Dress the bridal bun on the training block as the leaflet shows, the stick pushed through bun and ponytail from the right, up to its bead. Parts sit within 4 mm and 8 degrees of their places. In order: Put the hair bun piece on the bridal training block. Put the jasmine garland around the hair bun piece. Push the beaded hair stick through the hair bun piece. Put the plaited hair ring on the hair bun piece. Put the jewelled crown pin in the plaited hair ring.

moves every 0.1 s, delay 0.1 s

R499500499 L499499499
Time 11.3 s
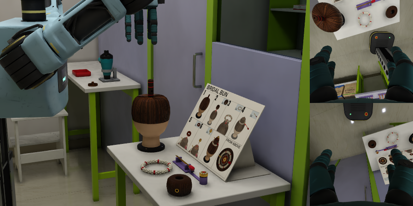C514 R493533565500600500490500600111t519434631i519566631m481566631r481434631e487499491 L480541652500600500510500400112t519566631i519434631m481434631r481566631e405500660

B500502500
B500507500
B500513501
B501520501
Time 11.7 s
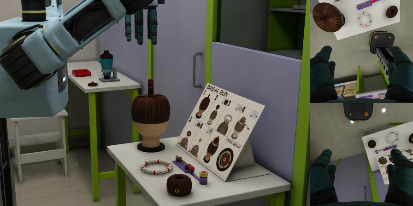C514 R493533566500600500490500600111t519434631i519566631m481566631r481434631e487499493 L480541653500600500510500400112t519566631i519434631m481434631r481566631e405500662

R498499502 B501527502
B501534502
B501539502
B501544502
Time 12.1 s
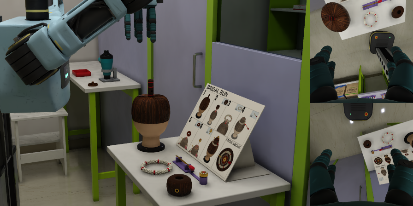C514 R491533582500600500490500599111t519434631i519566631m481566631r481434631e486499509 L478541668500600500510500401112t519566631i519434631m481434631r481566631e403500677

B501548502
B501552503
B501556503
B501558503
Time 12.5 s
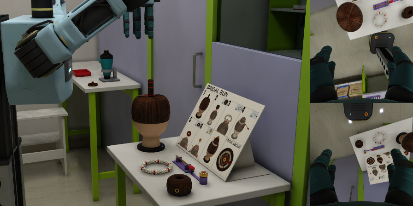C514 R490533601500600500489500599111t519434631i519566631m481566631r481434631e485499525 L476541688500600500511500401112t519566631i519434631m481434631r481566631e401500693

B502560503
B502561503
B502562503
B501561503
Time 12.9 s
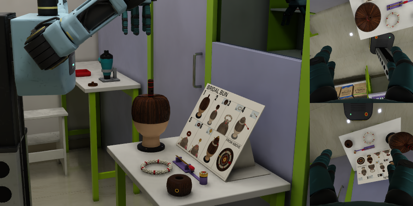C514 R487533629500600500488500599111t519434631i519566631m481566631r481434631e483499552 L473541715500600500512500401112t519566631i519434631m481434631r481566631e398500719

B501560504
B501558503
B502555503
B502551503
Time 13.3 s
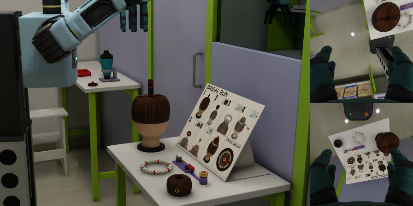C514 R484533655500600500487500599111t519434631i519566631m481566631r481434631e481499578 L469541742500600500513500401112t519566631i519434631m481434631r481566631e394500745

B501547503
B501543502
L498499497 B501538502
B501532502
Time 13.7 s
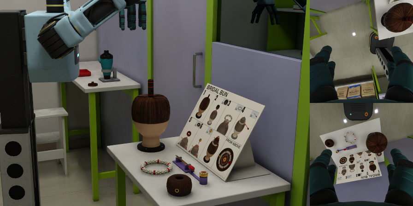C514 R482533676500600500486500599111t519434631i519566631m481566631r481434631e480499599 L466541762500600500514500401112t519566631i519434631m481434631r481566631e391500766

B500525501
B500519501
B500512501
B500506500
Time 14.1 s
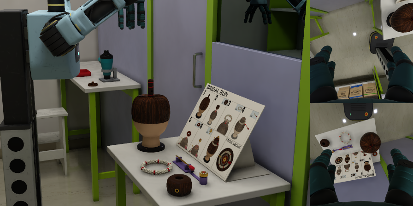C514 R481533687500600500486500599111t519434631i519566631m481566631r481434631e478499612 L464542773500600500514500401112t519566631i519434631m481434631r481566631e389500778

hold
hold
hold
hold
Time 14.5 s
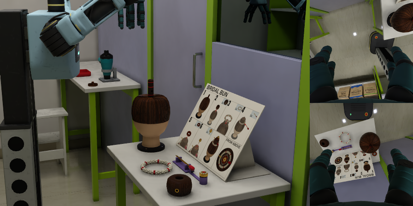C514 R481533686500600500486500599111t519434631i519566631m481566631r481434631e478499613 L464541773500600500514500401112t519566631i519434631m481434631r481566631e389500779

hold
R499501499 L499501499
R499506498e500507500 L499505498e501506500
R499514498e500515501 L499514498e501515500
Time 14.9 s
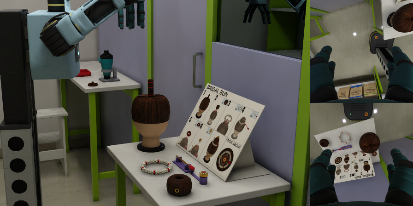C514 R481534687500600500486500599111t519434631i519566631m481566631r481434631e478500613 L464542773500600500514500401112t519566631i519434631m481434631r481566631e389500779

R499523498e500524501 L499523498e501523501
R499531499e501529500 L499531499e500529501
R499534499e502531500 L499533499e500531501
R499532499e501531500 L499532499e500530501
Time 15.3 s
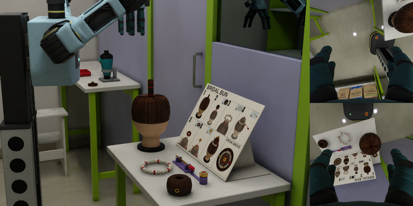C514 R481541687500600500486500599111t519434631i519566631m481566631r481434631e478505613 L464550773500600500514500401112t519566631i519434631m481434631r481566631e389506779

R499530498e501530500 L499530499e501529501
R499527498e500528501 L499527498e501528500
R499525498e499527501 L499525498e501528500
R499520499e498526502 L499520499e501526499
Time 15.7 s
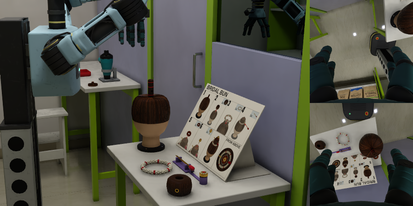C514 R481551687500600500486500599111t519434631i519566631m481566631r481434631e479515613 L464560773500600500514500401112t519566631i519434631m481434631r481566631e389516779

R499513499 L499513499
hold
hold
hold
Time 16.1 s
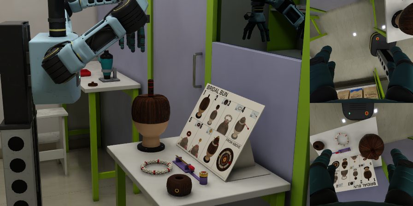C514 R481556687500600500486500599111t519434631i519566631m481566631r481434631e478522613 L464564773500600500514500401112t519566631i519434631m481434631r481566631e389522779

R507502495500498500500t500504500i500496500m500496500r500504500
R516503491500496500500t500512500i500488500m500488500r500512500
R529508484500492500500
R539513476500490500500t500503501i500494502m500494502r500506502
R542521466500489500500t500515502i500476502m500476502r500524502
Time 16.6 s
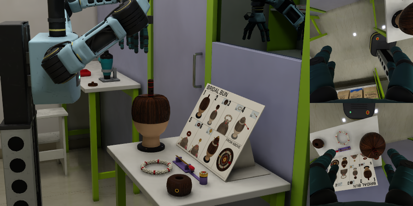C514 R485557685500600500482500598097t519444631i519557632m481557632r481443632e480523612 L464564773500600500514500401112t519566631i519434631m481434631r481566631e389522779

R540527460500488500500t500505501i500494501m500494501r500506501e510521465
R532531458500485499500t500518500i500474499m500474499r500526499e507520463
R523533459500481499500t500495498i500509497m500509497r500491497
R516536457500480499500t500493498 L498499499
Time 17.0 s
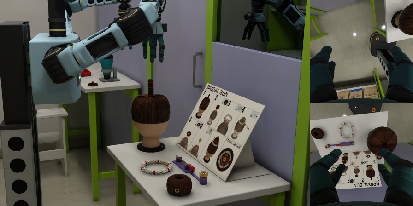C514 R499564674499600500469500595073t519454633i519543634m481543634r481457634e483530601 L465564773500600500514500401112t519566631i519434631m481434631r481566631e389522779

R512540453500480500500
R511544450499481500500
R510546448499482500500
R509547448499483500500e488526454
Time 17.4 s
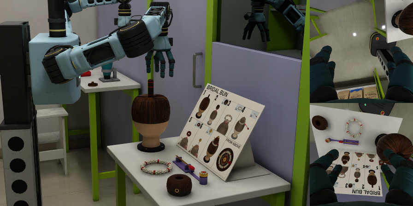C514 R504577659500600500448500586088t519447631i519552631m481552631r481448631e484539587 L464564773500600500514500401112t519566631i519434631m481434631r481566631e389523779

R509547448500483500500
R509547448500483500500
R509547448500483500500
R509547448499483500500
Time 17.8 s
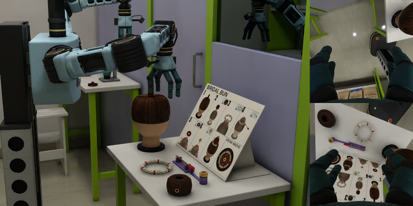C514 R508593643500600501432499574089t519447631i519553631m481553631r481447631e480548572 L464564773500600500514500401112t519566631i519434631m481434631r481566631e389523779

R509547448499483499500
R509546448499483499500
R508546448500483499500
R508546448500483500500
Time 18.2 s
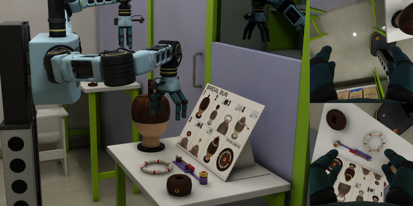C514 R511608626500600500420500559090t519447631i519553631m481553631r481447631e472556560 L464564773500600500514500401112t519566631i519434631m481434631r481566631e389523779

R509547448500483500500e475513478
R509547448499484500500e478510482
R509546449499484499500
R509544451499484499500
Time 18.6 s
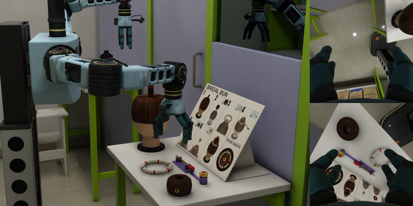C514 R514623609499600501410499543090t519447631i519553631m481553631r481447631e464561553 L464564773500600500514500401112t519566631i519434631m481434631r481566631e389522779

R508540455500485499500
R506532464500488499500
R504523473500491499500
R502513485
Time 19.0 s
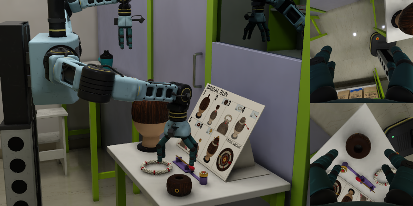C514 R517637595499600501404499527090t519447631i519553631m481553631r481447631e458564549 L464564773500600500514500401112t519566631i519434631m481434631r481566631e389523779

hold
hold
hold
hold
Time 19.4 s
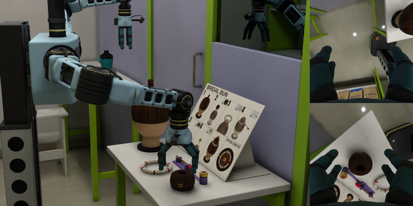C514 R518641591500600500403500523090t519447631i519553631m481553631r481447631e457565549 L464564773500600500514500401112t519566631i519434631m481434631r481566631e389523779

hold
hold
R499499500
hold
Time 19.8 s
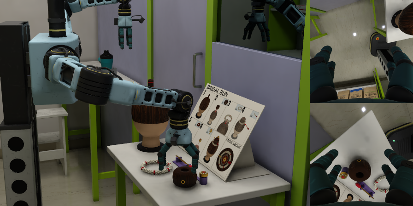C514 R518641591500600500403500523090t519447631i519553631m481553631r481447631e457565549 L464564773500600500514500401112t519566631i519434631m481434631r481566631e389523779

hold
R500499503500503500500
R501500507500506500500
R503501513500512500500
R505502518500516500500
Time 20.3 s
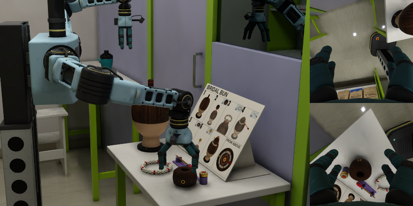C514 R518640592500600500404500527090t519447631i519553631m481553631r481447631e458565549 L464564773500600500514500401112t519566631i519434631m481434631r481566631e389523779

R506502522500520500500
R507502524500522500500
R508502526500524500500
R508502527500524500500
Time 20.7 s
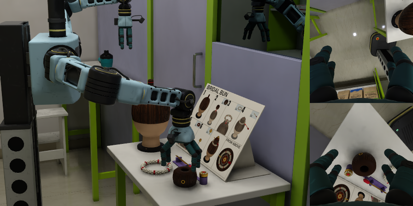C514 R521641600500600500414500551090t519447631i519553631m481553631r481447631e464566553 L464564773500600500514500401112t519566631i519434631m481434631r481566631e389523779

R508502527500524500500e519501516
R507503525500523500500e518501516
R506504522500520499500e516501515
R505507517500517499500
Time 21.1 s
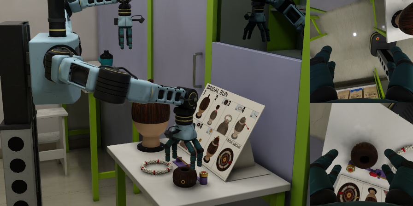C514 R523642608500600500428500569090t519447631i519553631m481553631r481447631e469566557 L464564773500600500514500401112t519566631i519434631m481434631r481566631e389522779

R503515511500511500500
R501522506
R500528503
R499530501
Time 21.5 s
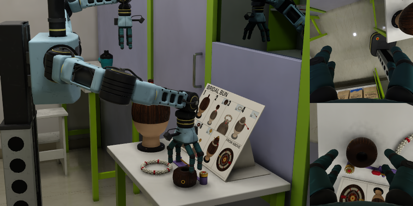C514 R525647612499600500437500578090t519447631i519553631m481553631r481447631e472568561 L464564773500600500514500401112t519566631i519434631m481434631r481566631e389522779

R499528500
R499523500
R499515499
R500508500500500499500
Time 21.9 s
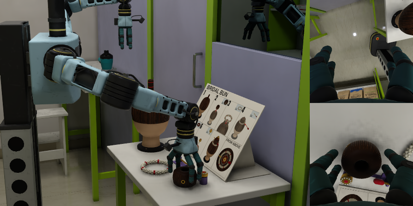C514 R525656612499600500437500578090t519447631i519553631m481553631r481447631e473572563 L464564773500600500514500401112t519566631i519434631m481434631r481566631e389522779

hold
R499500500
hold
R499499499
hold
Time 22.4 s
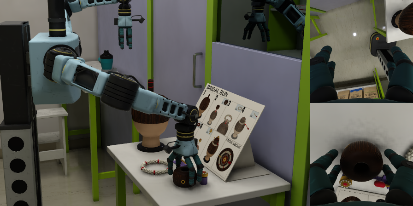C514 R525658612500600500437500578090t519447631i519553631m481553631r481447631e474573563 L464564773500600500514500401112t519566631i519434631m481434631r481566631e389522779

hold
R499500499
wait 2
Rt500512500i500488500m500488500r500512500
hold
Rt500501500i500498500m500498500r500502500
Rt500503500i500493500m500493500r500507500
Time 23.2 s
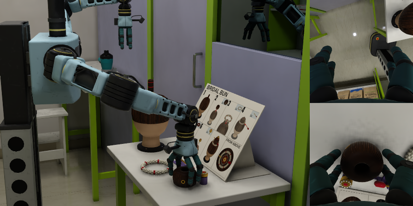C514 R525658612500600500437500578074t519455631i519546631m481546631r481454631e473573563 L464564773500600500514500401112t519566631i519434631m481434631r481566631e389522779

Rt500509500i500484500m500483500r500517500
Rt500518499i500473497m500472497r500528497
hold
Rr500527497
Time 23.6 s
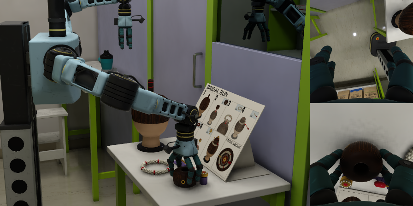C514 R525658612500600500437500578067t519458631i519542631m481543631r481456631e473573563 L464564773500600500514500401112t519566631i519434631m481434631r481566631e389522779

hold
R500498499t500513499
R499493499i500478497r500526497
R499485499
R499473500
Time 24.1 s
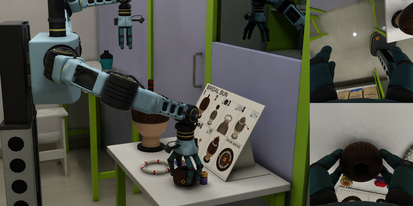C514 R525657611500600500437500578066t519458631i519541631m481543631r481456631e473572563 L464564773500600500514500401112t519566631i519434631m481434631r481566631e389522779

R500460500t499512500i500479498m500477498r500525498e497482493
R499449501
R498444503
R496443508500499500500
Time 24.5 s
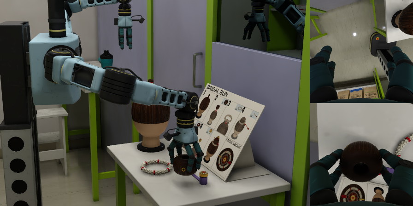C514 R525644612500600500437501578067t519458631i519541631m481543631r481456631e472568561 L464564773500600500514500401112t519566631i519434631m481434631r481566631e389523779

R494445515500497500500t499513499i500477497m500475497r500527497
R491447524500495501500
R488449534500492501500
R486450543500490501500
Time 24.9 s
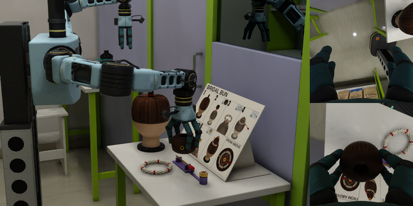C514 R523626617501600500434500576067t519458631i519541631m481543631r481456631e472562560 L464564773500600500514500401112t519566631i519434631m481434631r481566631e389523779

R484450548500489500500e518482522
R483450551500489500500e520480527
R482450551500489500500e520479530
R482451551500490500500e519478533
